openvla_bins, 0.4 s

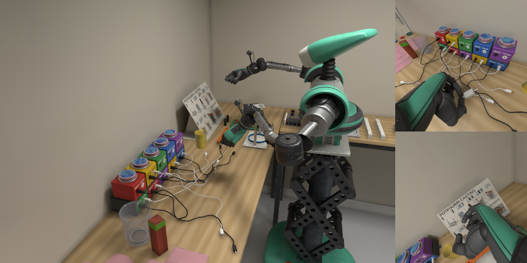R 183 -300 1844, -71 67 -24, -48 -20 85, 16, tips 17 25 107, 17 69 108, 7 44 74, -10 40 66, -21 39 60. L 151 58 1509, -5 59 81, 85 -40 34, 0, tips 17 -38 107, 19 -53 108, 6 -45 63, -10 -43 56, -22 -42 51. Base. Camera 895, -4 -90 -43

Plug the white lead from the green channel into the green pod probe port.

128 128 128 128 128 128 43 128 128 128 128 128 128 128 128 128 128 128 128 128 128 128 128 128 128 128 128 128 0 128 128 128 128 128 128 128 128 128 128 128 128 128 128 128 153 130 128
